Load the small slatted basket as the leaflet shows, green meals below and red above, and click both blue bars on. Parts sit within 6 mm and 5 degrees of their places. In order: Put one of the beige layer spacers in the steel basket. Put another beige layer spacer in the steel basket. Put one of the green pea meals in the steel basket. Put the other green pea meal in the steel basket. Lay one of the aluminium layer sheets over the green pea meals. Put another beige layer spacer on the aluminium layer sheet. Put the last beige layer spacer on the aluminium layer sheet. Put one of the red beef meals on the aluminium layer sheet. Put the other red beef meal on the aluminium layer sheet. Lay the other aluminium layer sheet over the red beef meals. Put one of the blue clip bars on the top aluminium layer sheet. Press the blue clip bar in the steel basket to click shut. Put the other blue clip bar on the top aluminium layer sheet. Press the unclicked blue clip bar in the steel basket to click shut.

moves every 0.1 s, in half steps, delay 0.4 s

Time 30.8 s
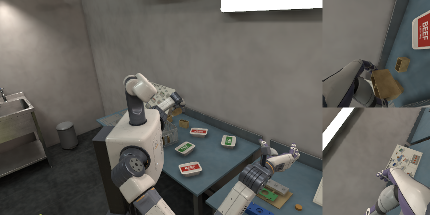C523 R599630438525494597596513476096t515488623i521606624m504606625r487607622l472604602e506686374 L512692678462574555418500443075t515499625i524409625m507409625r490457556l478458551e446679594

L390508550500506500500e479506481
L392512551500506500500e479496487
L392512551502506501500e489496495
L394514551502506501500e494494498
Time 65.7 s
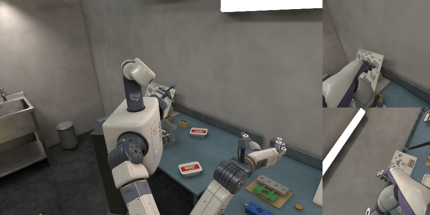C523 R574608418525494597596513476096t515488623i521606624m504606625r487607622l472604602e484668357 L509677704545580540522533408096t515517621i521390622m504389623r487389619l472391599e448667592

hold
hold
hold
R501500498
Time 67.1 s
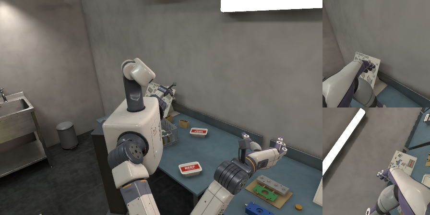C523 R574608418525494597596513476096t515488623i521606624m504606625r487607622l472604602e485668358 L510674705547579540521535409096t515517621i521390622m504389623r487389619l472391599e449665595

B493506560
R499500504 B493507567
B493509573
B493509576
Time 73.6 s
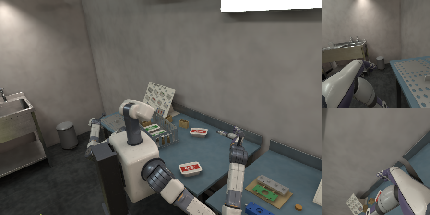C523 R575661524457494590589513544096t515488623i521606624m504606625r487607622l472604602e546722419 L342727702510579561575535443096t515513623i523394624m506394625r489460573l479462571e366718578

L513494579511514499500t500488501i500513500m500511500l500500499
L516494597513516500500t500490500i500511500m500512500
L522492605515516500500i500512500m500512500
L530490607515518500500t500494500i500512500m500512500
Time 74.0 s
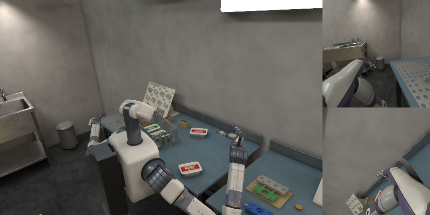C523 R575661523457494590589513544096t515488623i521606624m504606625r487607622l472604602e546722419 L342727706511578562574536442085t515504624i523404626m506403625r490460566l479461560e367717581

L534488594515516500500t500491500i500511500m500512500
L534488573513512500500t500489500i500512500m500512500
L534490559511510499500t500489500i500512500m500512500e542464561
L542488555511512499500t500490500i500507500m500511500e557476561
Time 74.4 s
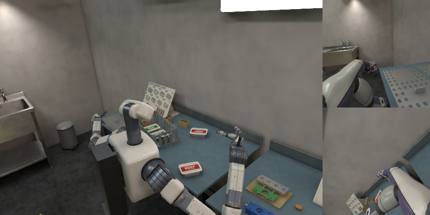C523 R575661524457494590589513544096t515488623i521606624m504606625r487607622l472604602e546722419 L347726726519572567567540437061t515494625i523418625m506416625r490460566l478461560e371708598

L563486555511514499500t500490500i500505500m500506500
L577484549513516500500t500493500i500501500m500501500
L577486534511514499500t500496499i500505499m500503499
L561488519508512500500t500498500i500502500m500501500
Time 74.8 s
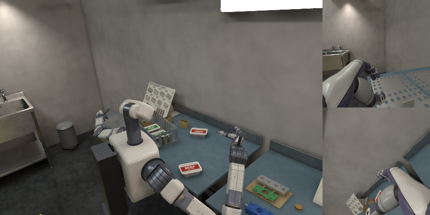C523 R575661523457494590589513544096t515488623i521606624m504606625r487607622l472604602e546722419 L355723739526566570561545435035t515482625i523432625m506431626r490460566l478461560e380699611

L534494506t500495499i500502500m500503499
Lt501488497i500504499m500505498r500500498l501499498
L500500500t500498500i500501500m500501500r500499500l501500500
Li500499500m500498501r500500501
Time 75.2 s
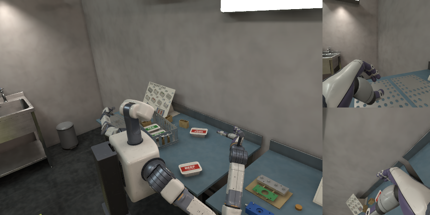C523 R575661524457494590589513544096t515488623i521606624m504606625r487607622l472604602e546722419 L369720747533561572555549433025t515475624i523435625m506435625r490460566l478461560e389700617

Lt499505502
hold
hold
hold
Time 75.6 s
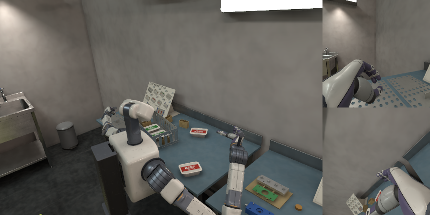C523 R575661524457494590589513544096t515488623i521606624m504606625r487607622l472604602e546722419 L371720747534561572554550433018t516470624i523437625m506436625r490460566l479461559e389700617

hold
L498498499
hold
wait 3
R500506500e502506501 L500508500e500508500
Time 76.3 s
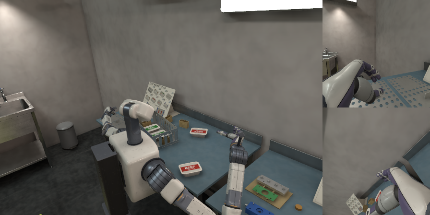C523 R575661524457494590589513544096t515488623i521606624m504606625r487607622l472604602e546722419 L370720747534561572554550433022t515472625i523435625m506434625r490460566l479461560e389700617

R500520500e502520501 L500522500e500522500
R500538500e500536500 L500538500e500538500
R502550501e496548499 L500552500e504548501
R502558501e494552498 L500558500e508550502
R500552500e496550499 L500552500e506548502
R500548500e498546499 L500546500e502544501
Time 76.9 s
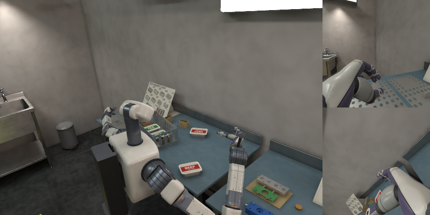C523 R575664523457494590589513544096t515488623i521606624m504606625r487607622l472604602e546726419 L370722747534561572554550433022t515472625i523435625m506434625r490460566l479461560e389704617

R500540500e502542501 L500542500e500542500
R500542500e502542501 L500544500e500542500
R500544500e500544500 L500544500e500544500
R500540500e502540501 L500538500e496542499
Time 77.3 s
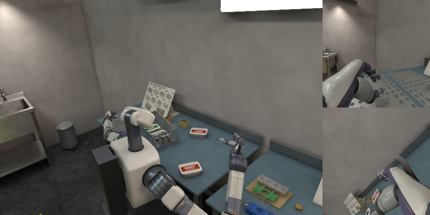C523 R576673524457494590589513544096t515488623i521606624m504606625r487607622l472604602e545733419 L370732747534561572554550433022t515472625i523435625m506434625r490460566l479461560e390712617

R500524500e508530502 L500524500e492534498
Le492516498
hold
hold
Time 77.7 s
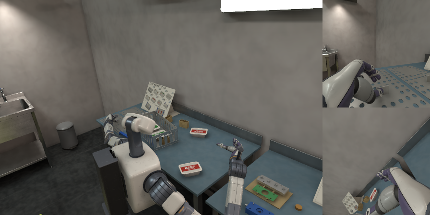C523 R575682524457494590589513544096t515488623i521606624m504606625r487607622l472604602e545742419 L370741747534561572554550433022t515472625i523435625m506434625r490460566l479461560e390720617

hold
hold
L502502501501500498500
Lt500493500i500504500m500505500
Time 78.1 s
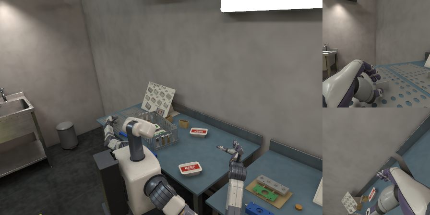C523 R575685524457494590589513544096t515488623i521606624m504606625r487607622l472604602e546746419 L370743747534561572554550433022t515472625i523435625m506434625r490460566l479461560e389724617

L502500501502500499500
Li500504500m500506500
Lt500494500i500504500m500506500
Lt500495500i500504500m500506500
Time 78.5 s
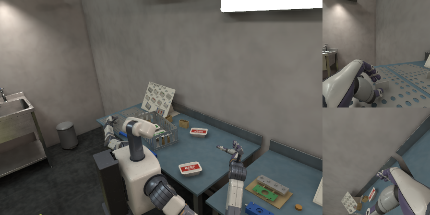C523 R575685524457494590589513544096t515488623i521606624m504606625r487607622l472604602e546746419 L371744747534560572555550433022t515472625i523435625m506434625r490460566l479461560e389724617

Lt500495500i500504500m500506500
Lt500496500i500505500m500506500
Lt500500499i500505500
Lt500494498i500501499m500502499r500500499
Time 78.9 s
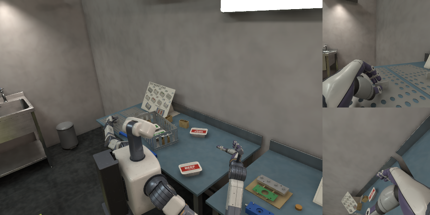C523 R575685524457494590589513544096t515488623i521606624m504606625r487607622l472604602e546746419 L371743747534559573555550433006t515463625i523441625m506443626r490460566l479461560e389725617

Lt501488496i499503498m499503497r500500498l500500498
Lt501482494i498505497m499506496r500500497l500500497
Lt501483494i498507497m499507496r500500497
Lr500500497l501500497
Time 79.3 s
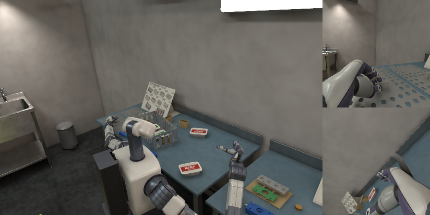C523 R575685524457494590589513544096t515488623i521606624m504606625r487607622l472604602e546746419 L371743747534559573555550433002t515462625i524444626m507447626r490460566l479461560e389725617

Lt500489496i499506498m500507496r500500497
Lr500500497l501499498
Lr500500497l500500498
Lt499491497i499504499m499506497l500500498
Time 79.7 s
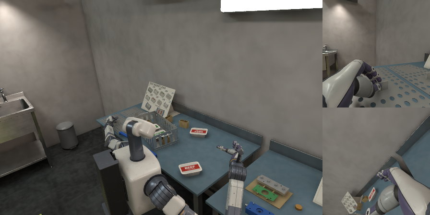C523 R576685523457494590589513544096t515488623i521606624m504606625r487607622l472604602e546746419 L371743747534559573555550433000t516458624i523444625m506447625r490460563l479461557e389725617

Lr500499497l500500498
L492502493l500499498
L479502479
L467502465
R498500499 L460502454t499490496i499506498m500507496r499499499l500499499
L456502451t499488496
